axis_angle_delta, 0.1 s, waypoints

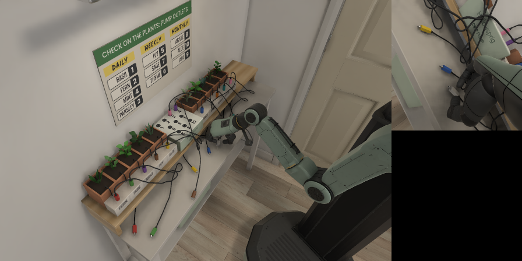R 209 -525 16, -17 -19 -97, 73 -69 0, 12, tips 22 34 129, 23 78 131, 8 53 89, -14 48 80. Base. Camera 733 48 884, -39 -57 -72, -83 56 0

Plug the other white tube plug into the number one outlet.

position: 0.1 -0.7 -0.9; rotation: -0.10 0.66 0.75 0.6; gripper: 1.2; thumb: 0.0 0.1 0.0; index: -0.1 0.0 0.0; middle: 0.0 0.0 0.1; ring: 0.0 0.0 0.0
base: 0.0 0.0 0.0
